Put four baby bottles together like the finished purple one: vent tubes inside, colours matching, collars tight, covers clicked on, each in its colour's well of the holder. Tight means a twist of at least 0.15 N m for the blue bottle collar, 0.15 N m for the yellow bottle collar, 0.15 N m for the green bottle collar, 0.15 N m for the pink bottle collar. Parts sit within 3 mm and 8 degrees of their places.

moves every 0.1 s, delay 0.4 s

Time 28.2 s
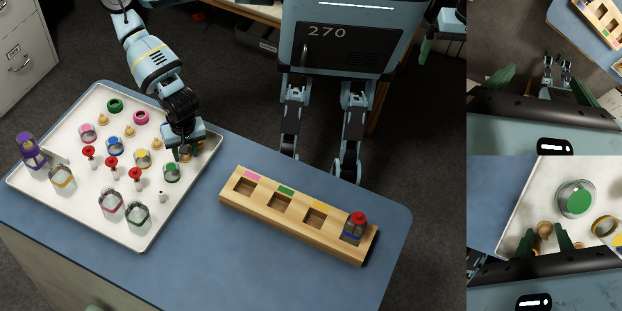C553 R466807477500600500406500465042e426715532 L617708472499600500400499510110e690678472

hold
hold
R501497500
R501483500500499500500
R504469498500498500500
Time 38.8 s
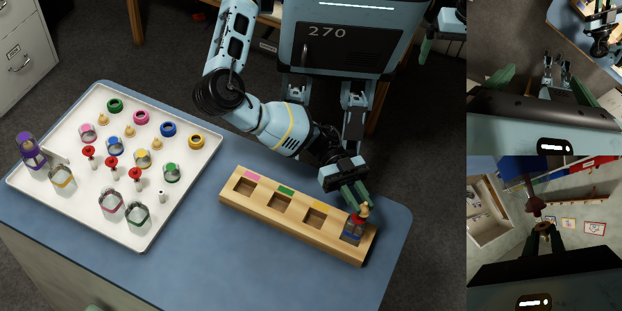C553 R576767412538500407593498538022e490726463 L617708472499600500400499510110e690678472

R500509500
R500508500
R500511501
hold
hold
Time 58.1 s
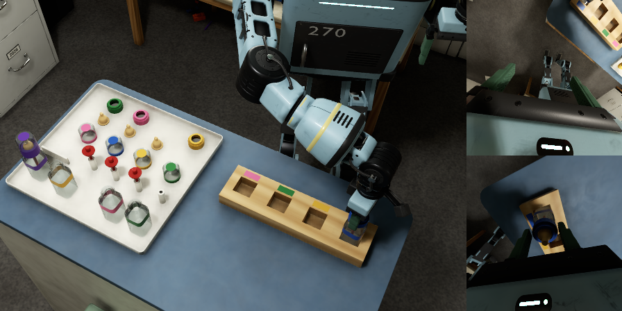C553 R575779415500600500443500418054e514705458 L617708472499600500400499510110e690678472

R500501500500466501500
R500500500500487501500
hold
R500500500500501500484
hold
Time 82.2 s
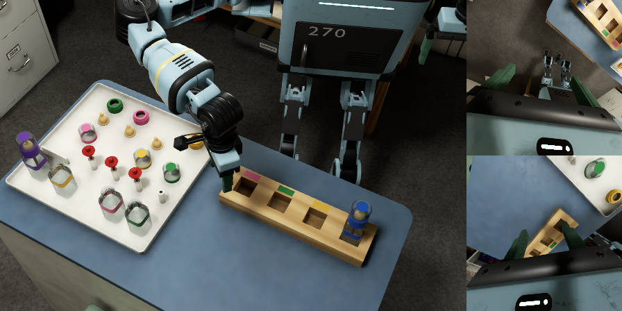C553 R493759428500600500461501592066e444695489 L617708472499600500400499510110e690678472

R449511511500512500500
R448510510500512501500
R448511511500512501500
R449510511500512500500
R449510511500512500500
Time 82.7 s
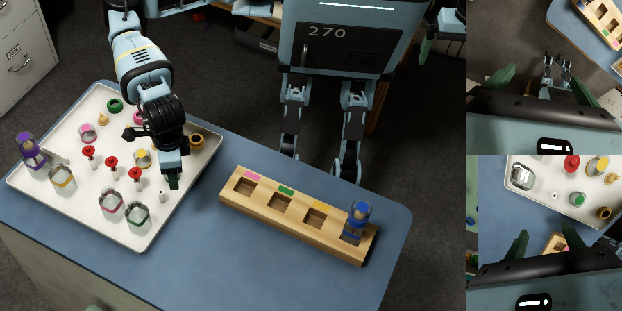C553 R465764432501600500483500599066e434698504 L617708472499600500400499510110e690678472

R449510511500512501500e497502509
R449509511500512501500e498501506
R449508511500512500500e499504501
R449509511500512500500e501504499
R450508511500512501500
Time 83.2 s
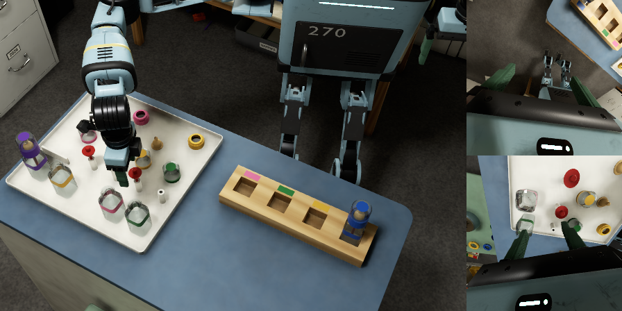C553 R433770438501600500508500600066e430702513 L617708472499600500400499510110e690678472

R453507510500512501500
R465505507500511500500
R477502505500511500500
R489501502500507501500
hold
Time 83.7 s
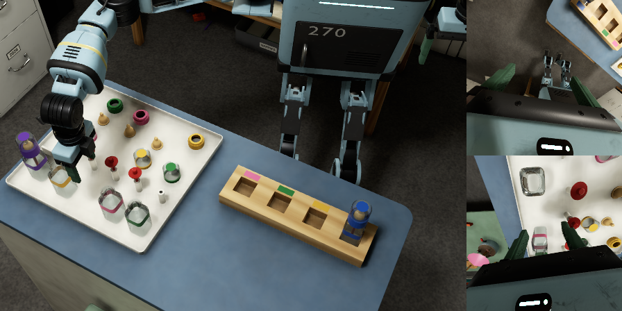C553 R405775443500600500531500595066e430703513 L617708472499600500400499510110e690678472

R500500500
hold
R499502501
R493514503
R487527506
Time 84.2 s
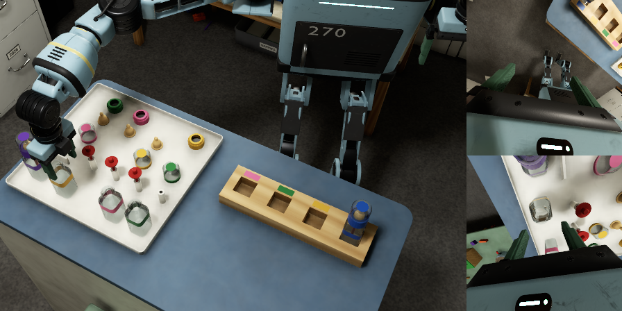C553 R393777444500600500545500589066e431705509 L617708472499600500400499510110e690678472

R487535506
R490536505
R495530503
R498520501
R499510500
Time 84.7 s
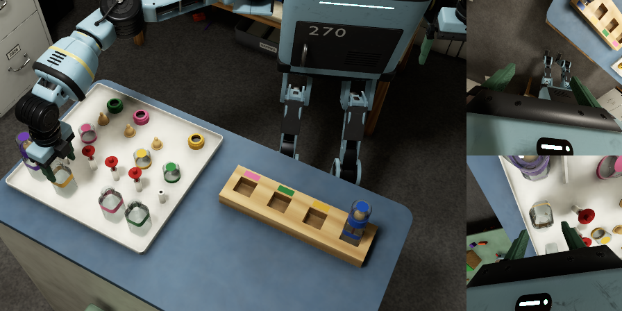C553 R391781445500600500545500589066e432708507 L617708472499600500400499510110e690678472

hold
hold
R501500500500500500477
hold
hold
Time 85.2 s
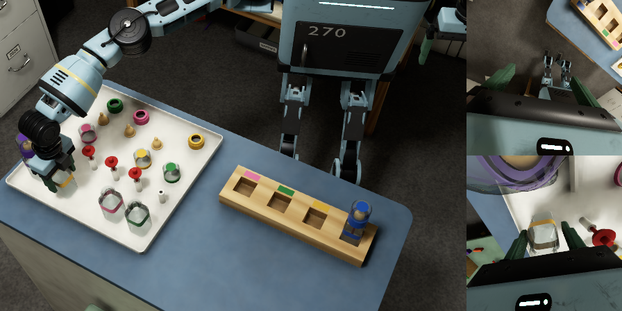C553 R387796447500600500545500589066e436717502 L617708472499600500400499510110e690678472

hold
R499497500500500500492
R500482500500499500500
R501466499500497500500e490476513
R506454499500493500500e488471518
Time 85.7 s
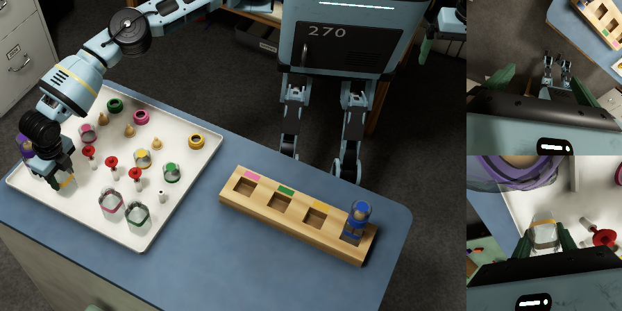C553 R388796447500600500545500589048e436717502 L617708472499600500400499510110e690678472

R513451498500489499500e490473521
R522452496500487500500
R531458495501487500500
R539466493501488500500
R545473491500488499500
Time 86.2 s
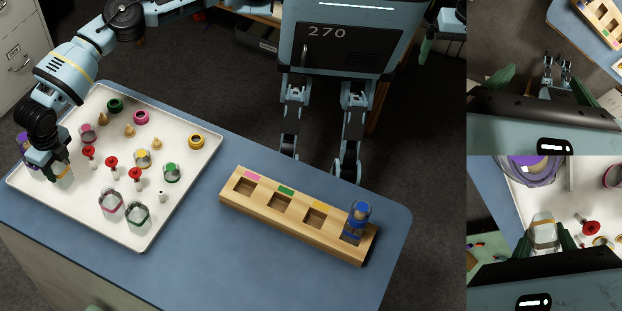C553 R389784447500600500540500592048e432708507 L617708472499600500400499510110e690678472

R549481491500487499500
R551486491500487499500
R552491490500488499500
R553495490501488499500e502493493
R554499490501487499500
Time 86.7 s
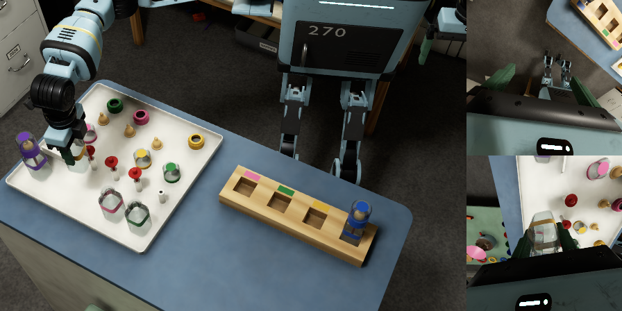C553 R407762444499600500516500599048e428700518 L617708472499600500400499510110e690678472

R554501490500487500500
R554504491500488500500
R553504491500488499500
R553505491500487499500
R553507491500487499500e510496475
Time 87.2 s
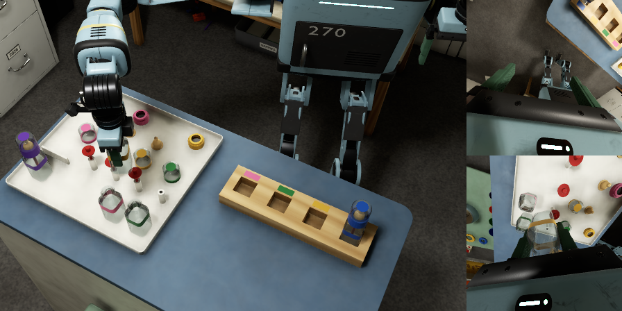C553 R436757441500600500492500600048e429697517 L617708472499600500400499510110e690678472

R553508490500487500500e512496472
R553509490500488500500e515498469
R553510491500488499500e516500470
R552509491499487499500e519500469
R552512491500487500500
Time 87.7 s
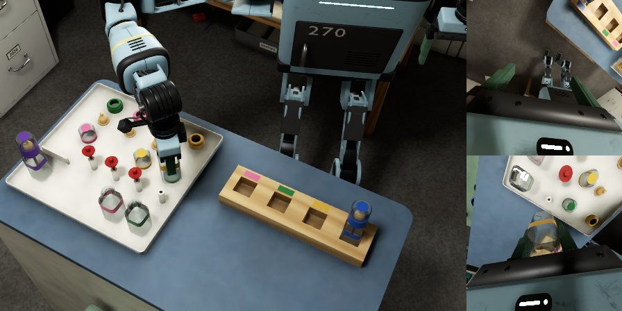C553 R465760437500600500468500595048e433697506 L617708472499600500400499510110e690678472

R553512491500488500500
R553511491500488499500
R552512491500487499500e530504468
R552513491500487500500e534504468
R552512492499488500500e535506471
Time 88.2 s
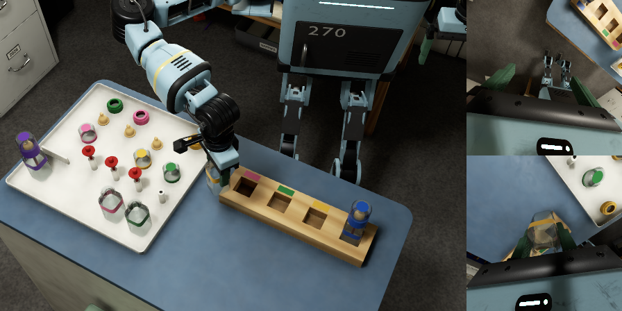C553 R494766433500600500447500585048e443697489 L617708472499600500400499510110e690678472

R553512491499488500500e538508473
R552513492500487500500e540509475
R551513492500487500500e542509477
R549512492500488499500e541509481
R538509494500488499500
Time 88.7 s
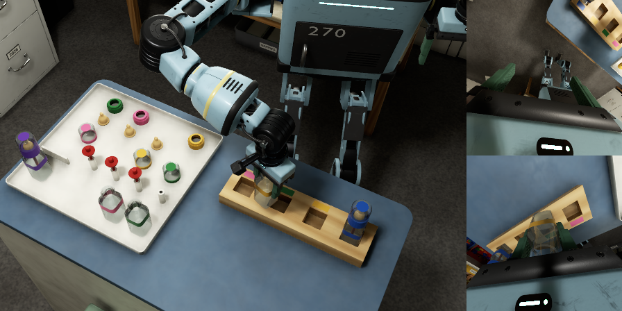C553 R523772429500600500428500570048e462700472 L617708472499600500400499510110e690678472

R525505496499488500500
R512503498499492500500
hold
hold
hold
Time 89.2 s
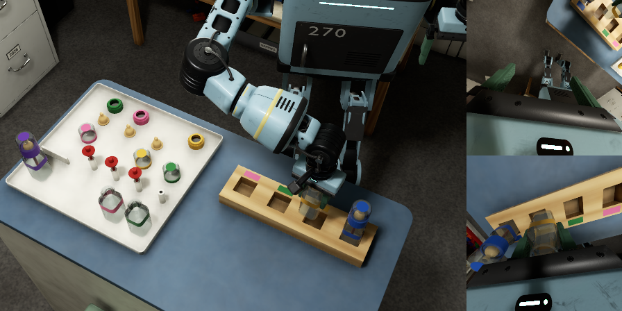C553 R549779426500600501414500551048e484705461 L617708472499600500400499510110e690678472

R499510501
R499519501
R499520501
R500516500500501500500
R500516500
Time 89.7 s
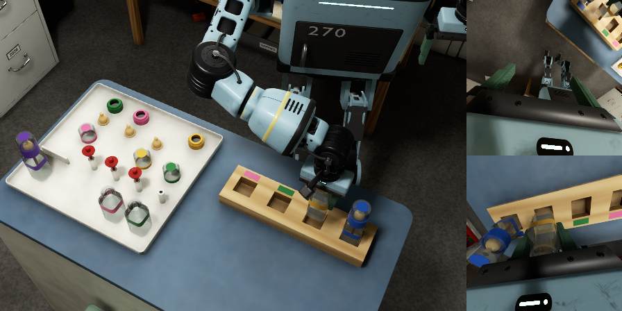C553 R552780426500600500410500544048e487705460 L617708472499600500400499510110e690678472

R500518501
R500517500
R500514500
R500508500
hold
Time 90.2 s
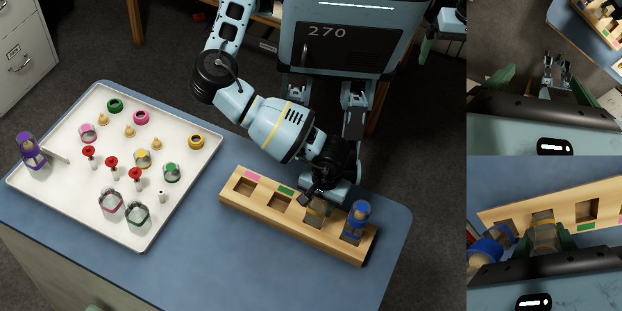C553 R552789426500600500411500545048e488711460 L617708472499600500400499510110e690678472

hold
R499501500500500500514
Re500497499
hold
hold
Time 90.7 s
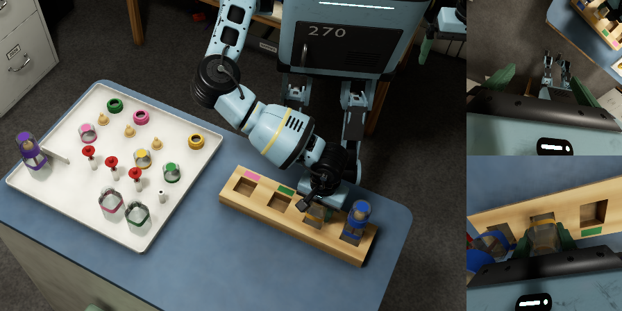C553 R552795426500600500411500545048e489715461 L617708472499600500400499510110e690678472

R501492500
R500479500
R500466500
R500459500
R498454501501500500470e493473501
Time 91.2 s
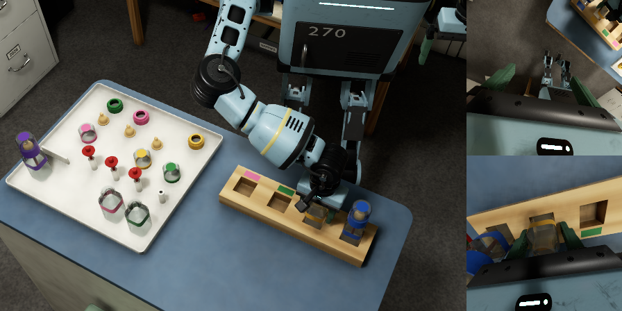C553 R552795426500600500411500545062e489714460 L617708472499600500400499510110e690678472

R493451501501499500500e490470503
R483454503500498500500e481473508
R471462507500498500500
R460473510500498500500
R453486511501498500500
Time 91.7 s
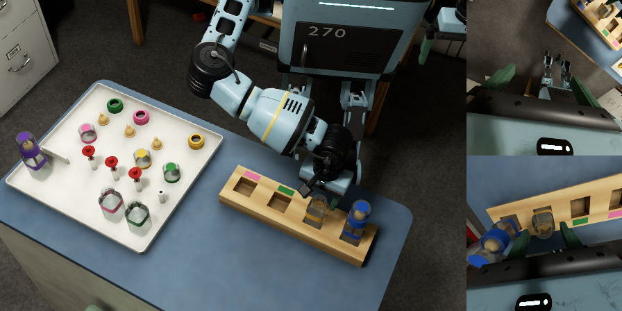C553 R552777426500600500411500545053e485704461 L617708472499600500400499510110e690678472

R450495511501498500500
R450501512501498500500e461500527
R449506512500498501500e463501529
R449510512500498501500e466503530
R450512512501498500500e469505531
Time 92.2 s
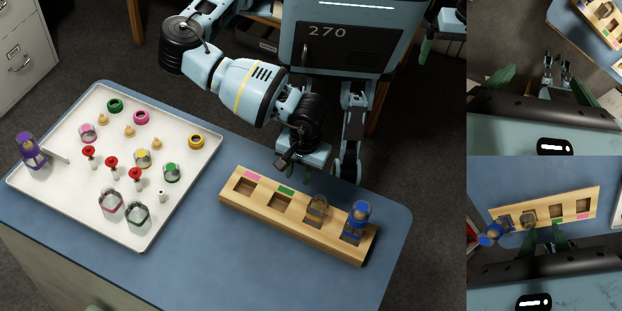C553 R534759430500600500409500542032e468694468 L617708472499600500400499510110e690678472

R451513511500498500500e472507532
R450514512500498501500e474508533
R451515513501498501500e477508532
R451516512501498500500e479507533
R451516511500498500500e482507532
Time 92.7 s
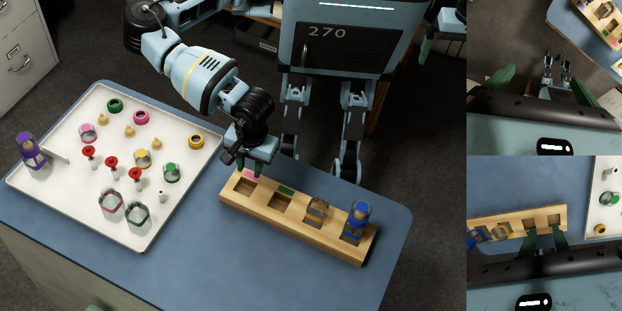C553 R509762435500600500408500539032e448696484 L617708472499600500400499510110e690678472

R451515511e485506531
R451516513500498501500
R451515512500498500500
R451515512501498500500
R451512512500498501500
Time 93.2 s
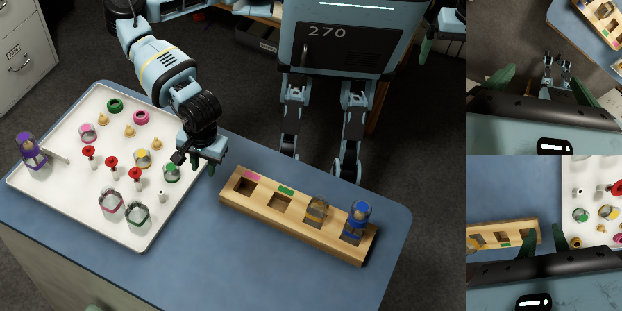C553 R480771440500600500406501535032e435700501 L617708472499600500400499510110e690678472

R450511512500498501500
R456508511500498500500
R466505508500498500500
R480502505
R492500501
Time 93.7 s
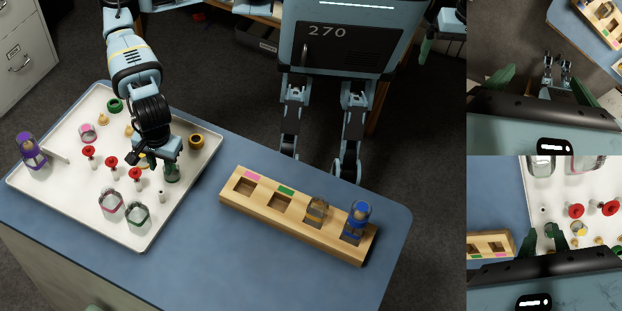C553 R452779446500600500405500531032e429703516 L617708472499600500400499510110e690678472

hold
hold
hold
R500509501
R500517501
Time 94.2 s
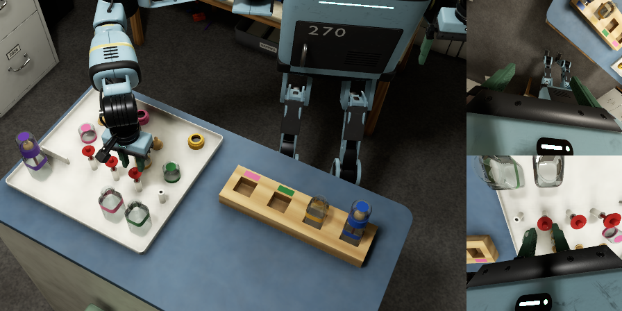C553 R437781449500600500404500528032e427705522 L617708472499600500400499510110e690678472

R500516501e501500494
R500510500
R500504499
R500502501
hold
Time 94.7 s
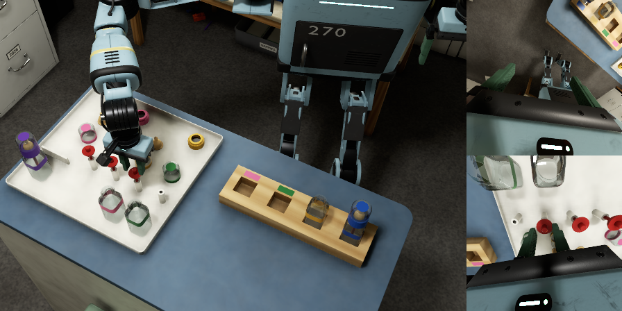C553 R437785449500600500404500529032e427705521 L617708472499600500400499510110e690678472

R500500500500500500477
hold
hold
hold
R500498500
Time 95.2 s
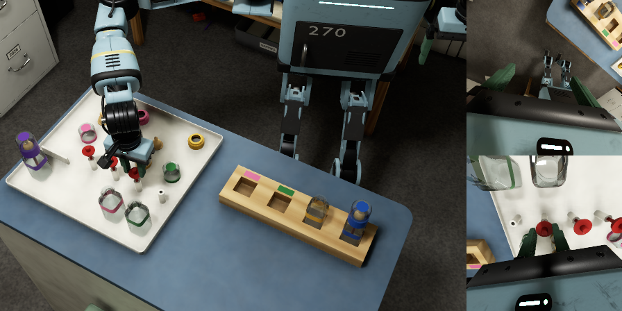C553 R437788449500600500404500529029e428705520 L617708472499600500400499510110e690678472

R500488500500500500496
R500477500
R500467500
R503462499
R518465496501499500500
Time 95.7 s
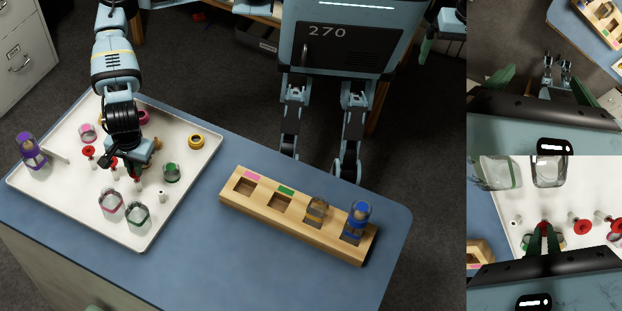C553 R437787449500600500404500529012e428705520 L617708472499600500400499510110e690678472

R534471492501497500500
R544477488500496500500
R548483488500497500500e505492479
R550487487500497500500e507491474
R550488487500497499500e509492472
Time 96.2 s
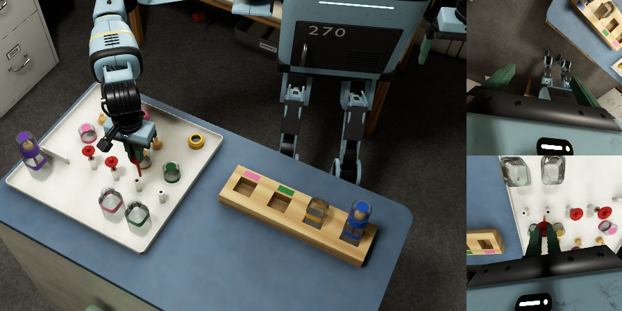C553 R442769448500600500404500527012e427702523 L617708472499600500400499510110e690678472

R550490488500497499500e511493470
R551490488500497500500e514493467
R552492488500497500500e516494466
R552492487499497499500e518493467
R551494487500497499500e522492465
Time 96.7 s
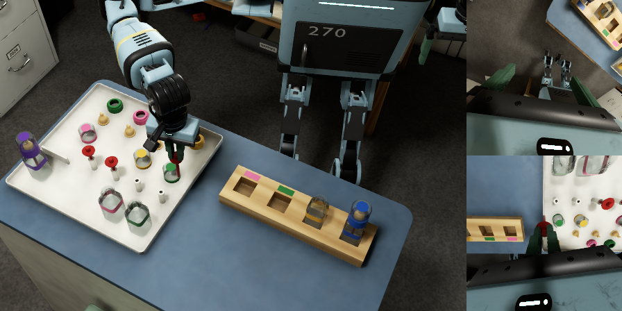C553 R469760443500600500402500521012e431698511 L617708472499600500400499509110e690678472

R551494487500497499500
R551494487500497500500
R551495488500497500500
R551496488500496500500
R551497488500496499500e535495469
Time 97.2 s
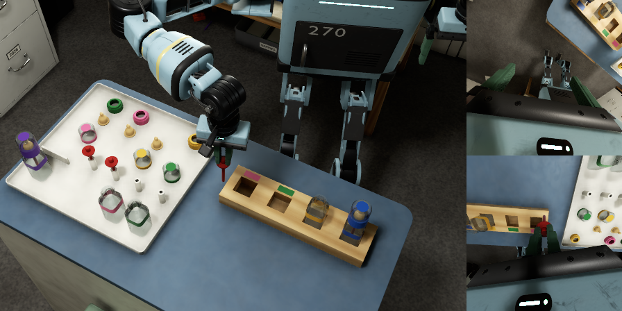C553 R497756437500600500401500516012e441694492 L617708472499600500400499510110e690678472

R552498488499497499500e537495471
R551499488499497500500e540498473
R551500488500497500500e542500475
R549502488500497499500e541501479
R540504491500497499500
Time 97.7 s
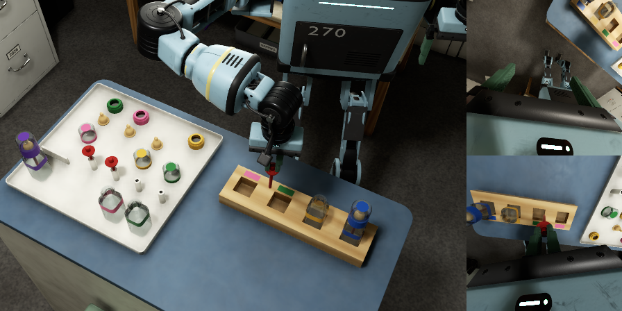C553 R525754431500600501400500509012e459692474 L617708472499600500400499510110e690678472

R528501493499497500500
R513502497
hold
hold
hold
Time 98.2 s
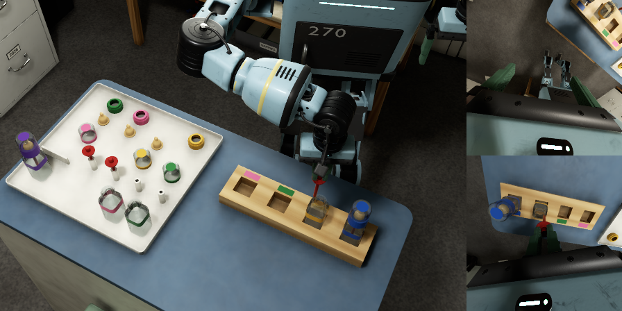C553 R550754426500600501400500504012e481692463 L617708472499600500400499510110e690678472

R500513500
R501527501
R500538501
R500540500
R500533500e502515499
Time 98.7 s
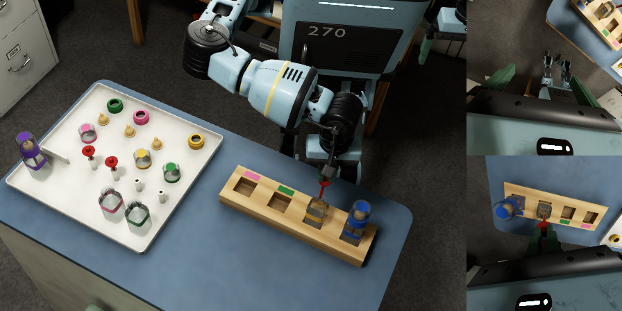C553 R552755426500600500400500503012e485692462 L617708472499600500400499510110e690678472

R500523500
R500515500
R500512500
R499506500
R500502500
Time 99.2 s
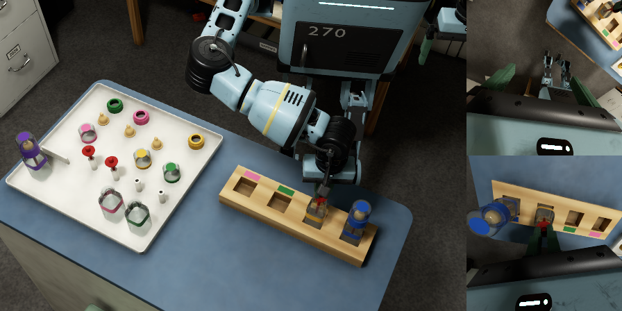C553 R552774426500600500400500503012e486702460 L617708472499600500400499510110e690678472

R500501500
hold
R500501500500500500516
hold
hold
hold
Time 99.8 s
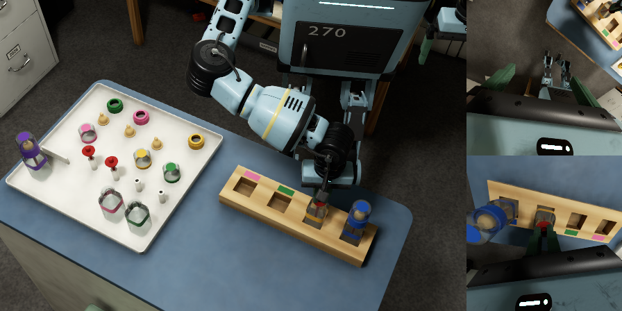C553 R552778426500600500400500503012e486704460 L617708472499600500400499510110e690678472

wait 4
R498498501500500500514
R491489505500499500500
R482480510500498500500
R469480519500497500500
R458486526500497500500e456487521
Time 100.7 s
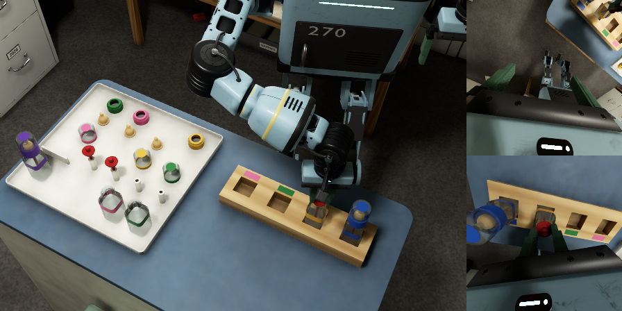C553 R552778426500600500400500503028e486704460 L617708472499600500400499510110e690678472

R453492528500497500500e454489526
R453494528500496500500e455493530
R453496529501496500500e456496534
R452498529501496501500e458498537
R452500529501496501500e461499540
